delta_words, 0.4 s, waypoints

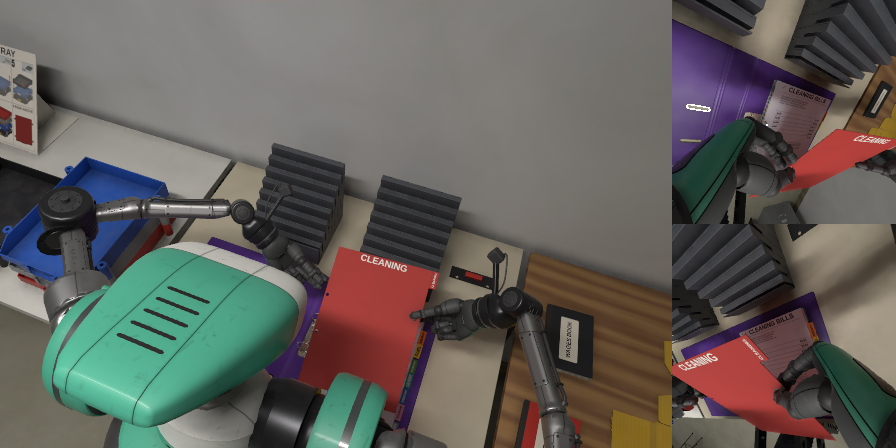R 190 951 521, -97 26 2, 25 91 35, 0, tips 15 41 124, 20 51 125, 8 51 124, -10 40 61, -20 37 56. L -14 952 604, 71 7 -70, -16 -95 -25, 2, tips 15 -38 124, 26 -54 125, 6 -56 124, -9 -41 57, -20 -37 56. Base. Camera 1137, 2 78 62, 100 -2 0

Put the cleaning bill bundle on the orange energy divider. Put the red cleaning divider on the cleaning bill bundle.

R right 21 down 19 near 7 tipnear 10 ccw 1 tipleft 9t505529485i499485493m497488493r500500500l501500500 L left 69 up 12 away 27 tipaway 0 open 4t500502500i499497500m500500500r500501503l500499502 B500500500
